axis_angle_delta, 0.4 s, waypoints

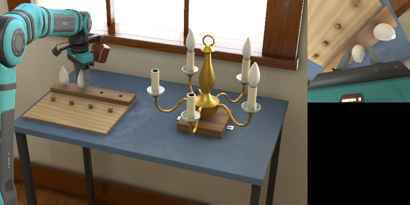R 793 77 64, 0 1 -100, 56 83 1, 51. Base. Camera -699 -711 912, 82 28 -49, 32 -95 -1

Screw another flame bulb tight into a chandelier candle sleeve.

position: 0.0 0.0 -1.1; rotation: -0.94 0.33 -0.02 0.2
base: 0.0 0.0 0.0
